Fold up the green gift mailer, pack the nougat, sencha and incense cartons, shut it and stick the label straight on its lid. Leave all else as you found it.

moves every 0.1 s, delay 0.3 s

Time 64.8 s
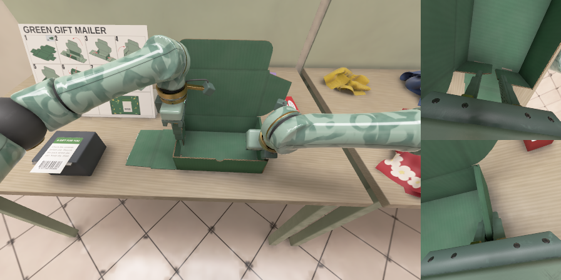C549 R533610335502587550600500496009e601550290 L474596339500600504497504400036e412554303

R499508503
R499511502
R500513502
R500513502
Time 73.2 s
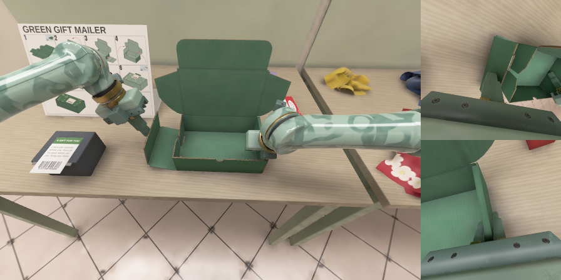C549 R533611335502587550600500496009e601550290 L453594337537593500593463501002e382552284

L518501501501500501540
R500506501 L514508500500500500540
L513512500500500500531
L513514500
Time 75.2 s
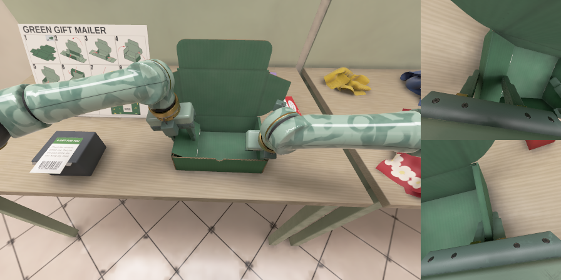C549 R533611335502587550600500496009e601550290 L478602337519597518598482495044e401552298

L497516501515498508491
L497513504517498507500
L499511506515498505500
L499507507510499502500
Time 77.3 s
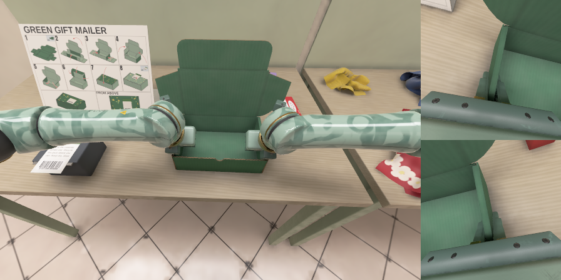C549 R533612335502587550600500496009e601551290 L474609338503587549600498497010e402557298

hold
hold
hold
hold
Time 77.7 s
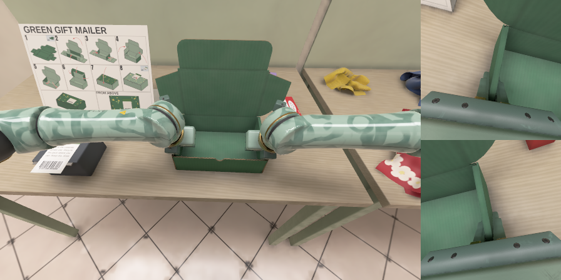C549 R533612335502587550600500496009e601551290 L474609338503587549600498497009e401557298

hold
hold
hold
hold
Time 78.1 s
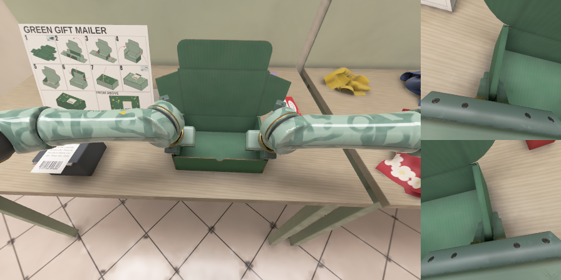C549 R533612335502587550600500496009e601551290 L473609338503587549600498497008e401557298

hold
L501506502501499502504
L501509502
L500511501
L500513501
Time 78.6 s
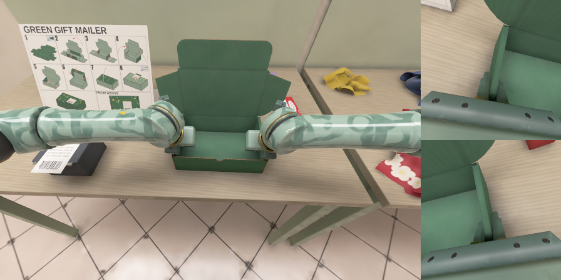C549 R533612335502587550600500496009e601551290 L473609338503587549600498497008e401557298

L500513501
L500514501
hold
L500513502502499501495
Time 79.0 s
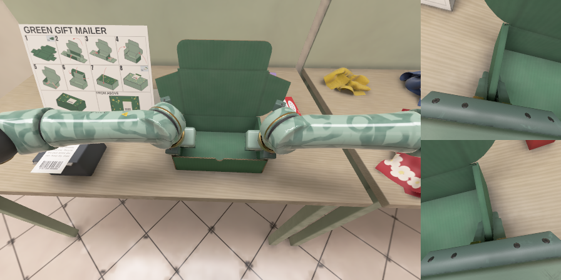C549 R533612335502587550600500496009e601551291 L474610339502587549600499497013e402558298

hold
hold
hold
L500513502503499501496
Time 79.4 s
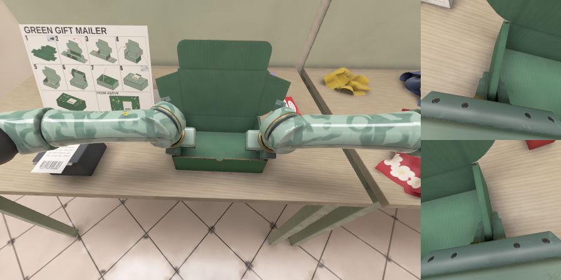C549 R533612336502587550600500496009e601551291 L474611339503588548600499497011e402558298

hold
hold
L501512502503500502495
hold
hold
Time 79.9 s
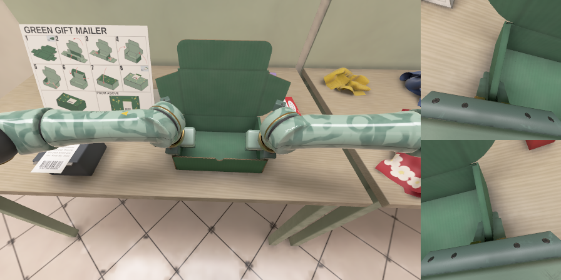C549 R533612336502587550600500496009e601551291 L474611339503588548600498498009e402558298

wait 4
L500515502503499503510
L499517502503498504509
L499517502503497505500
L499516503503497505500
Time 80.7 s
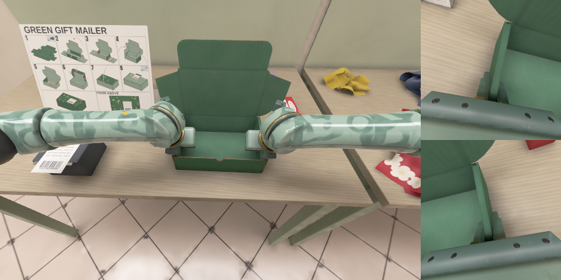C549 R533612336502587550600500496009e601551291 L474611339503588548600498497009e402558298

hold
L500516503
hold
hold
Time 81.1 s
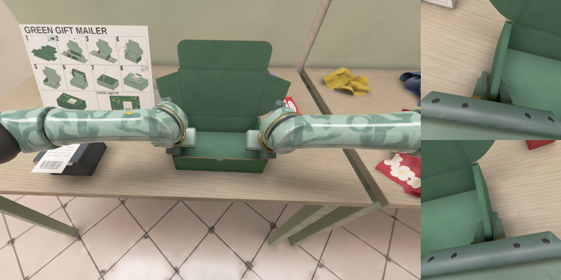C549 R533612336502587550600500496009e601551291 L473611339499588547600502498018e403557299

hold
hold
R501509502501500498509
R501512503501500497500
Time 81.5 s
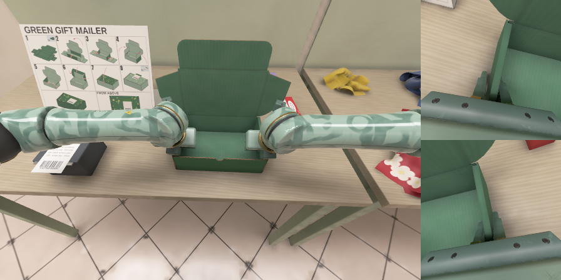C549 R533612336502587550600500496009e601551291 L473611339499588547600502498018e403557299

R502516503501501496500
R503518503501502496500
R502518503501502496500
R502518504
hold
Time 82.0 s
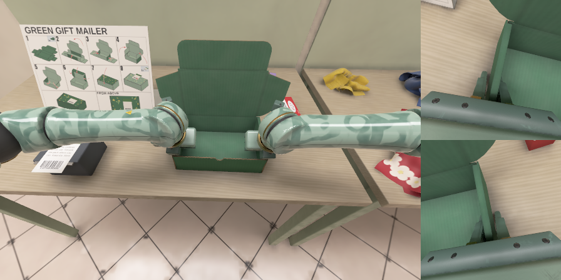C549 R533612336504587549600498496018e600551292 L473611339499588547600502498018e403558299

hold
hold
R499494505504500501512 L502493503504499500512
R498471505504499504500 L504470503504500498500
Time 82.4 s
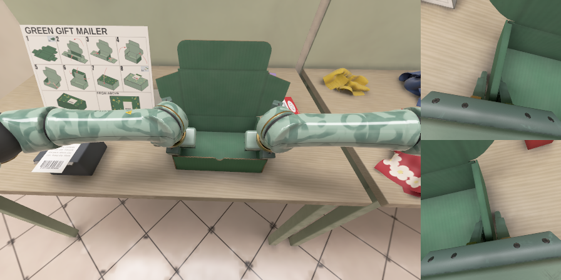C549 R534613336506588547600496496018e600551292 L473611339499588547600502498018e403558299

R499449505505499503500 L502449504505500498500
R501442499503499501509 L500441499
R509451501 L495449496496499500500
R521465506499500500522 L491460492487499501500
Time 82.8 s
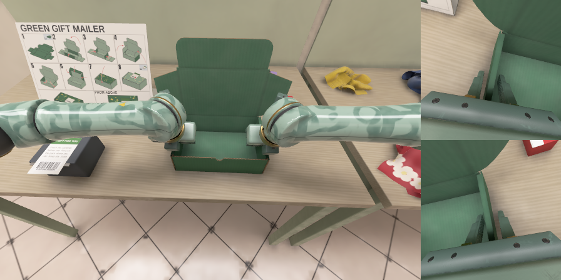C550 R533605335501587549600500497030e601548289 L474603338501588548600500498030e402554297

R535484510497500500500 L484478484477500501500
R545500512496499500521 L480493477473500501500
R549511513496499500500 L485501483480500500500
R549513516496499500511
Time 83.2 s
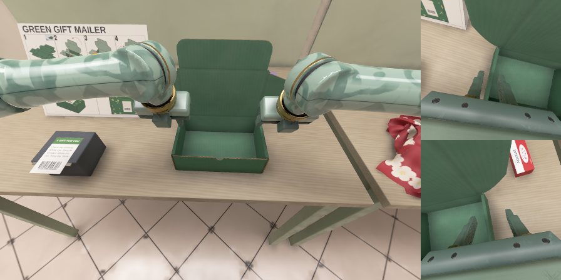C550 R539587337501587549600500498061e606537287 L471584336501592539600500498030e401540298

R545514521496499500500
R540513528496499500500 L500501499
R530511537496499499500e494503507
R521509544497499499500
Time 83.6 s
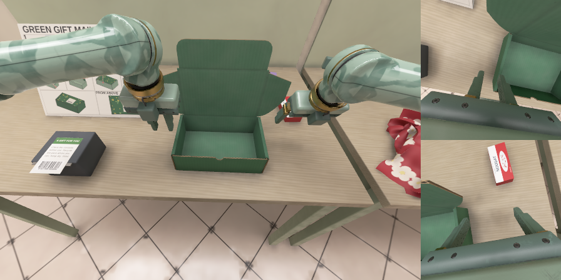C550 R558590344500590544600500500094e616540277 L466584330501598518600499497030e398536297

R510507549497499500500
R504508550497499500500
R500513546497500499500
R499518538498500499500
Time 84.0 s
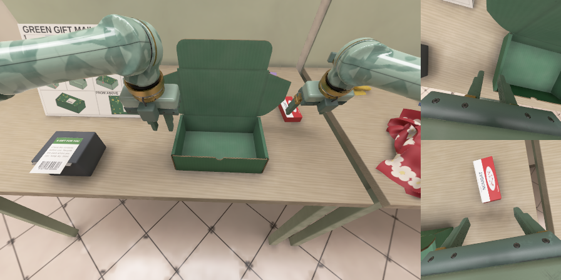C550 R570595360500592539600500502094e615542279 L466584330501598518600499497030e398536297

R499514522
R499506508
R498500501501500500500
hold
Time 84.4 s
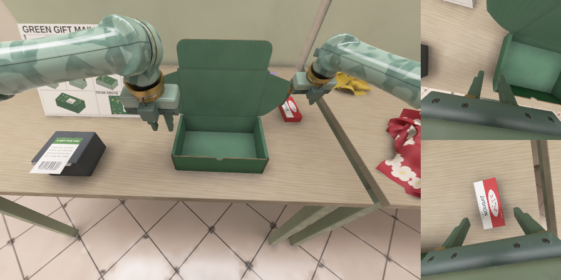C550 R571601378499594534600500503094e600546291 L466584330501598518600499497030e398536297

R499500500
hold
hold
L500499499
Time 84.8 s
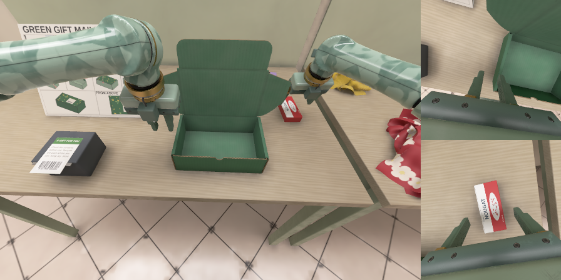C550 R570601379499594534600500503094e598547292 L466584330501598518600499497030e398536297

hold
L500499499
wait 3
R500516507
R500530514500501500494
R500532514
